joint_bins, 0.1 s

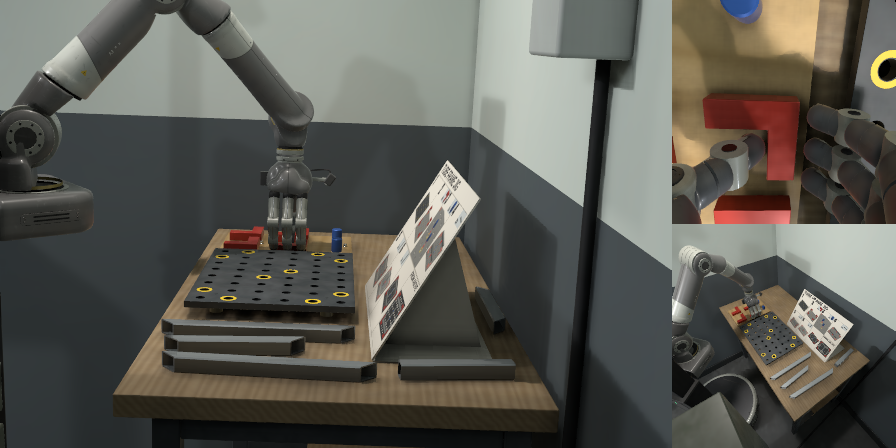R joints 25 35 13 103 -29 52 112, 584 -147 31, -3 -4 -100, -62 -78 5, 32, tips 0 -28 175, 30 27 178, 0 27 178, -30 27 178. Torso joints 719. Base. Camera -561 -1752 483, 61 77 -21, 79 -62 4

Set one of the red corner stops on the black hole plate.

128 128 128 128 128 128 128 44 128 129 129 128 127 128 128 127 128 128 127 128 128 128 128 128
